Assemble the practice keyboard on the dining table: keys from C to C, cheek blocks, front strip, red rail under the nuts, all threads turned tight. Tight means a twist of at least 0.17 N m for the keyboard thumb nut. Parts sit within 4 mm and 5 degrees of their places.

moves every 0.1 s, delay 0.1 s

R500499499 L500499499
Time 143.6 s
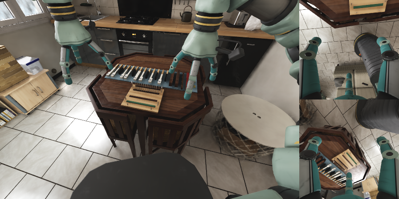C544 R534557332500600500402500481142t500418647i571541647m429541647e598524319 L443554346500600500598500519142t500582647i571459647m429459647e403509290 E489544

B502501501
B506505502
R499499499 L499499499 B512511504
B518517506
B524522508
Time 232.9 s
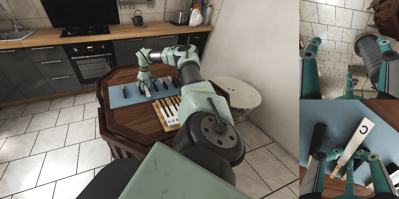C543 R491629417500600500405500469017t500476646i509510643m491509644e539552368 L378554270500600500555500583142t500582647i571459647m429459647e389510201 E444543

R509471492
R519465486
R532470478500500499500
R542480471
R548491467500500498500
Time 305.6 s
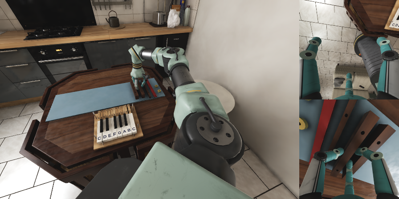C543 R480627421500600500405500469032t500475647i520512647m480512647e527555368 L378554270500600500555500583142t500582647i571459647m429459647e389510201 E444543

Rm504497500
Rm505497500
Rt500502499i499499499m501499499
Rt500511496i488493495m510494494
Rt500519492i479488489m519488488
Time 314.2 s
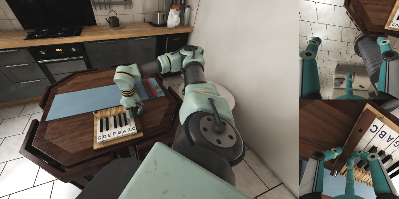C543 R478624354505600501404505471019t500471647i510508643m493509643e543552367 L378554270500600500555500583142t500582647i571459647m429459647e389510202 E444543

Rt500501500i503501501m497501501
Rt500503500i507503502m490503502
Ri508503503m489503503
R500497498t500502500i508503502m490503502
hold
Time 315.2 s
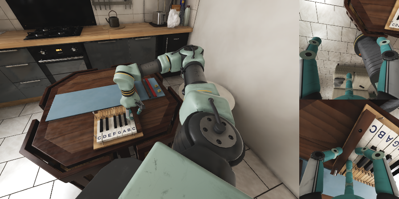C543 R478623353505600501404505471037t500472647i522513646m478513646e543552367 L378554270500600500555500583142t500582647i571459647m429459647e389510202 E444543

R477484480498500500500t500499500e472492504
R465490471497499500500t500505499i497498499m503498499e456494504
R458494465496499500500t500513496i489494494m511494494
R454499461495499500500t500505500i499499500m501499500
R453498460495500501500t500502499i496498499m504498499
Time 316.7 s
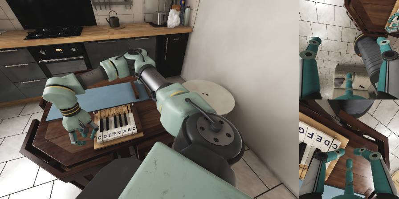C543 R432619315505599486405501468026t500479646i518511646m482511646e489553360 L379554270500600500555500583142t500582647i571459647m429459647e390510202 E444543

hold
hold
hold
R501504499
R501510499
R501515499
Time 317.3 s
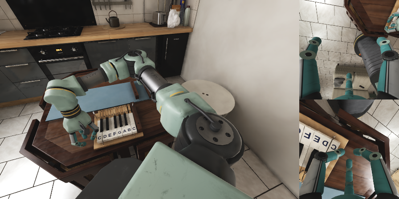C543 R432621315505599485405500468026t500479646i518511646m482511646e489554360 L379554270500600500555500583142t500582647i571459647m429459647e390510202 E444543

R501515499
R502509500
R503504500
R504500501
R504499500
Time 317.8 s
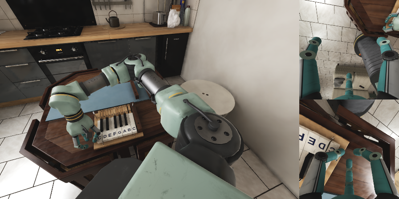C543 R432626315505599485405500468026t500479646i518511646m482511646e489558360 L379554270500600500555500583142t500582647i571459647m429459647e390510202 E444543

R503498500
hold
R500497499
R498496498
R498489498
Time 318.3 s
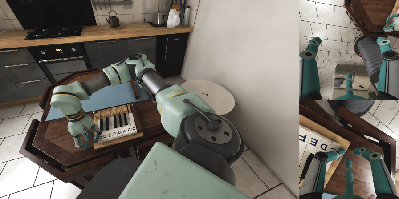C543 R433626315505599485405500468026t500479646i518511646m482511646e490558360 L379554270500600500555500583142t500582647i571459647m429459647e390510202 E444543

R499484498
R500485499
hold
hold
hold
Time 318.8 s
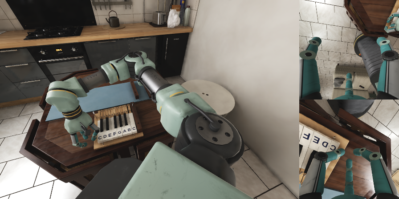C543 R432622315505599486405500468026t500479646i518511646m482511646e489555360 L379554270500600500555500583142t500582647i571459647m429459647e390510202 E444543

R501492501
R502484503t500496500i504502500m496502500
R506478514t500494500i506503500m494503500
R512479526501500501500
R517486542502500501500
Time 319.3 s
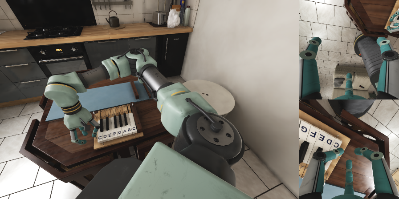C543 R433617318505599486405500468035t500474646i522513646m478513646e491552361 L379554270500600500555500583142t500582647i571459647m429459647e390510202 E444543

R521493551
R523498557503500500500
R523499557
R523499557503500501500
R523499557503500501500
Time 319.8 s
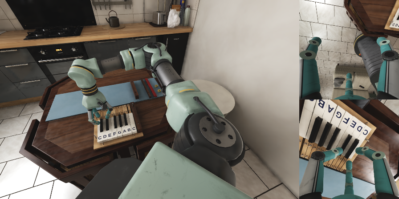C543 R442614342504599489405500468039t500473646i524514647m476514646e506549366 L378554270500600500555500583142t500582647i571459647m429459647e390510202 E444543

R523499557503500501500
R523498557503500501500e523495503
R523498557503500501500
R523498557503500501500
R523500556503500500500
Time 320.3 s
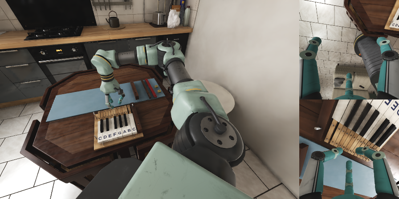C543 R452616369502600492405499468039t500473646i524514647m476514646e520548368 L379555270500600500555500583142t500582647i571459647m429459647e389510202 E444543

R523499556503500500500
R522498556503500500500
R522498556504500501500
R522498556
R522498556503500501500
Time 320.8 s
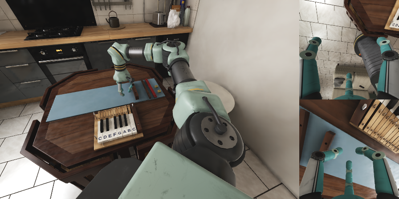C543 R462616395501600496405500468039t500473646i524514647m476514646e526548368 L378555270500600500555500583142t500582647i571459647m429459647e389510201 E444543

R521498552503500501500
R519499545
R514503531503500500500
R508506517
R502507505
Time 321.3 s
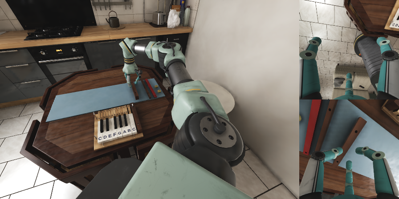C543 R470617416500600499405500468039t500473646i524514647m476514646e522550368 L378555270500600500555500583142t500582647i571459647m429459647e389510201 E444543

R501504501
hold
hold
R500498498
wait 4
R501498497
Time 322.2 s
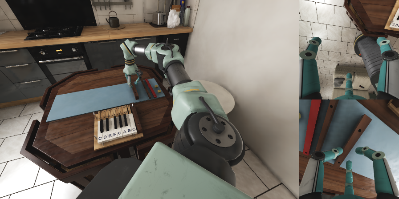C543 R470619417500600500405500468039t500473646i524514647m476514646e521551368 L378555270500600500555500583142t500582647i571459647m429459647e389510201 E444543

hold
hold
hold
R500502498
R499507498
R499514498500501500500
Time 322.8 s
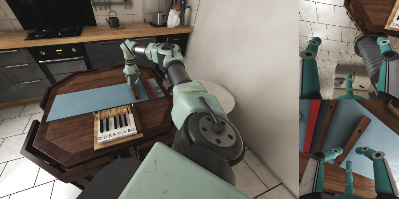C543 R470619417500600500405500468039t500473646i524514647m476514646e521551368 L378555270500600500555500583142t500582647i571459647m429459647e389510201 E444543

R499517499
R500516499
R500512498
R500506498
hold
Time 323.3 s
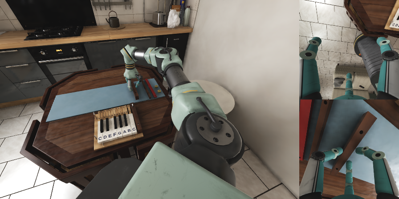C543 R470627417500600500405500469039t500473646i524514647m476514646e520555368 L378555270500600500555500583142t500582647i571459647m429459647e389510201 E444543

hold
Rt500504500i497498500m503498500
Rt500505500i496498500m504498500
Rt500502500i496498500m504498500
Rt500498500i496497500m504498500
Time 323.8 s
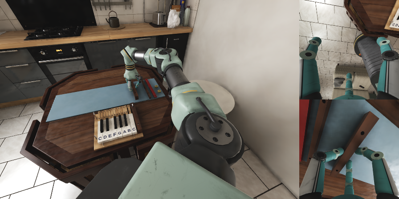C543 R470627417500600500405500469033t500476647i521512647m478512647e520556368 L378555270500600500555500583142t500582647i571459647m429459647e389510201 E444543

Ri500499500m504497500
Ri501500500m504497500
Rm504497500
Rm505497500
Rt500505498i493496497m506497497
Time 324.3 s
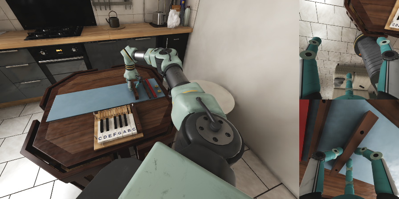C543 R470627417500600500405500469030t500473647i521512647m483510647e520556368 L378555270500600500555500583142t500582647i571459647m429459647e389510201 E444543

Rt500514495i483490492m515491491
Rt500521490i476486485m521487484
R501498498t500522490m519486486
Rt500523489i489488492m512485490
Rt500523489i491487493m509484492
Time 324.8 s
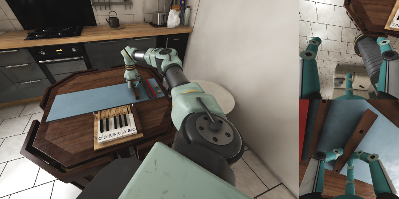C543 R470627417500600500405500469014t500476646i507508641m495509642e520556368 L378555270500600500555500583142t500582647i571459647m429459647e389510201 E444543

hold
Rt500522490i492486493m508483491
hold
Rm507482491
hold
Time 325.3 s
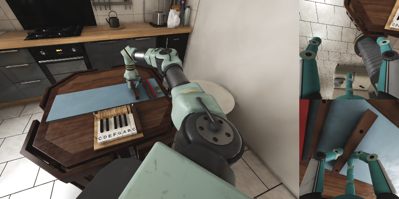C543 R470627417500600500405500469013t500476646i507508642m495508642e520556368 L378555270500600500555500583142t500582647i571459647m429459647e389510201 E444543

R500495498t500523489i494486493m506482491
R500492498
R500486498
R500480496i496486494m505481492
R497466491
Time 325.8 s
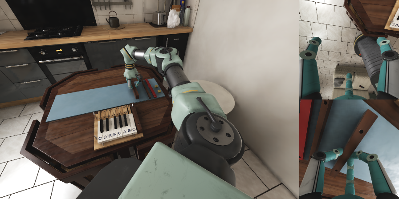C543 R470625417500600500405500469013t500475646i507507642m495507642e520555368 L378555270500600500555500583142t500582647i571459647m429459647e389510201 E444543

R494456484t500524488i497485494m504481492
R487454473
R481462461i497485495m503480493
R475475451500500499500e499484498
R473486447i498485495m503481493
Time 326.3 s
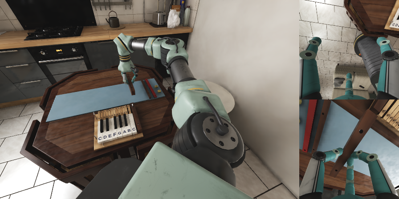C543 R464608407500600500405500469013t500475646i507507643m494507643e524546368 L378555270500600500555500583142t500582647i571459647m429459647e389510201 E444543

R472494445500501498500
R472497444i499484494
R472498444
R472499444499500499500
R472498444
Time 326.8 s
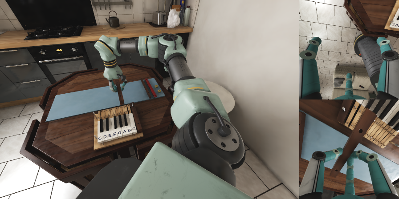C543 R452606382502600501405502470013t500475646i508507643m495507643e521542367 L378555270500600500555500583142t500582647i571459647m429459647e389510201 E444543

R472498444500500499500t500525487m502482493
R472498444500501499500
R472498444500501498500
R472498444
R472498445
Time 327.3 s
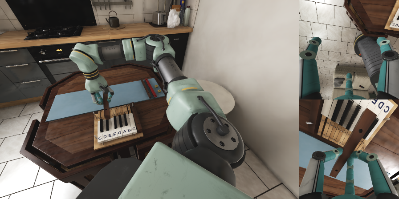C543 R439606357505600501404505471013t500475646i508506643m495507643e508542366 L378555270500600500555500583142t500582647i571459647m429459647e389510202 E444543

R474498449500500499500t500526487i500484495e460498487
R478499455e464498487
R485502469
R492506482
R497507493
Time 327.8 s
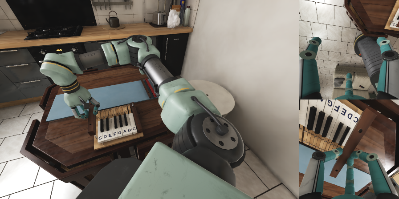C543 R430606338506600501405506471013t500475646i508506643m495507643e493541361 L379555270500600500555500583142t500582647i571459647m429459647e390510202 E444543

R499505497
hold
hold
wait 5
R502499501
Rt500526486m501482494
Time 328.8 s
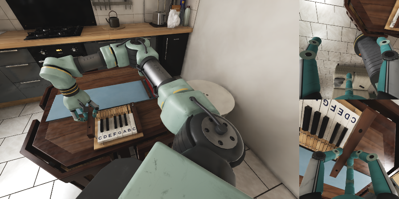C543 R429609336506600501405506471013t500475646i508506643m495507643e491543360 L379555270500600500555500583142t500582647i571459647m429459647e390510202 E444543

hold
hold
R500501499499501500500
R499504500499502501500
R500505500
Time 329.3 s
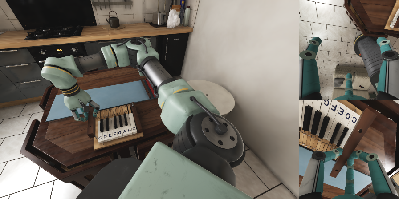C543 R429609337506600500404506471013t500475646i508506643m495507643e492543360 L379555270500600500555500583142t500582647i571459647m429459647e390510202 E444543

R500504500
R501504499
R500505499
hold
hold
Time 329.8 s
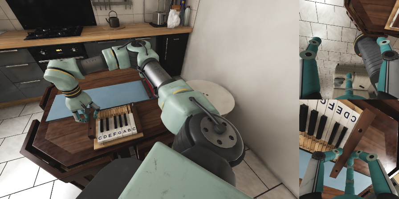C543 R429612337505600500404504472013t500475646i508506643m495507643e492546361 L379555270500600500555500583142t500582647i571459647m429459647e390510202 E444543

hold
hold
R501497500
R501494500499500500500
R501491500498500500500
R501491499496500500500
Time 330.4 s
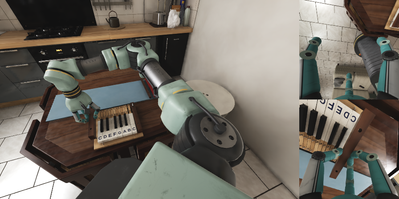C543 R429612337505600500404505472014t500475646i508506643m495507643e492546361 L378555270500600500555500583142t500582647i571459647m429459647e390510202 E444543

R501493499
R501495499
hold
hold
hold
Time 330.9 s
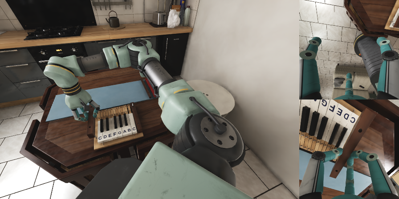C543 R429609337505600496404504472014t500475646i508506643m495507643e493545361 L379555270500600500555500583142t500582647i571459647m429459647e390510202 E444543

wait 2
R500499498
R500501497501500501500
R500502497
R500503498
R501504499
R501505499
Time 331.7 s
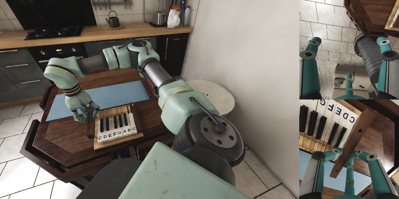C543 R428610337504600497404503472014t500475646i508506643m495507643e493546361 L379555270500600500555500583142t500582647i571459647m429459647e390510202 E444543

R501503499
hold
hold
hold
R501502499
R501505499
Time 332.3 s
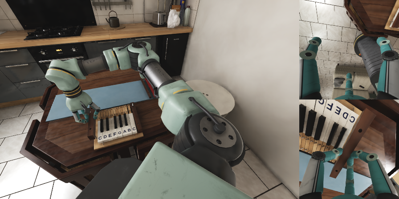C543 R428612337504600497404503472014t500475646i508506643m495507643e493547361 L379555270500600500555500583142t500582647i571459647m429459647e390510202 E444543

R501509499500501500500
R500510499
R500510499
R501508499
R501506499
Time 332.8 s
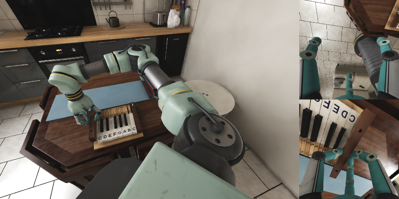C543 R428617337504600497404503473014t500475646i508506643m495507643e492549361 L379555270500600500555500583142t500582647i571459647m429459647e390510202 E444543

R501506499
R501506499
R501506499
R501505499
R500506499
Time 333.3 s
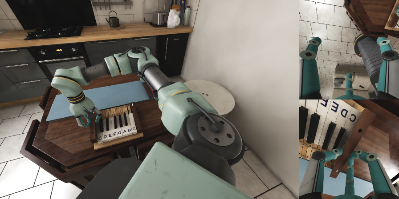C543 R428620337504600497404503473014t500475646i508506643m495507643e492551361 L379555270500600500555500583142t500582647i571459647m429459647e390510202 E444543

R500507499
R500508499t500520491i496491496m503489496
Rt500507498i499496499m501496499
Rt500499500i501500500m499500500
R500499499t500498500i502501500m498501500
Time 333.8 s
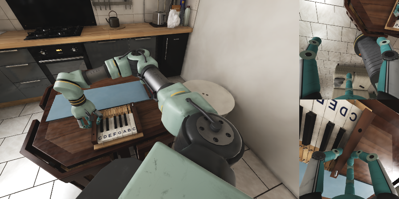C543 R428624337504600497404503473015t500474646i508507643m495507643e492554361 L379555270500600500555500583142t500582647i571459647m429459647e390510202 E444543

Rt500497499i503501500m497501500
Ri504502500m496501500
Rt500498500i503501500m497501500
Rt500499500i507504501m492504501
Rt500502500i508504502m489505502
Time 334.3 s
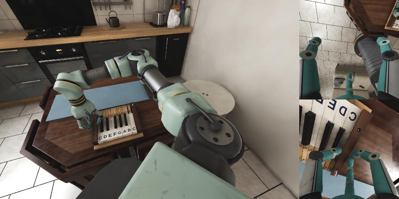C543 R428624337504600497404503473023t500470646i513509643m490509643e492554361 L379555270500600500555500583142t500582647i571459647m429459647e390510202 E444543

R501498499t500503500i508503502m490504502
R500497499t500503501i505502502m493502502
Ri503501501m496501501
Rt500502500i502501501
hold
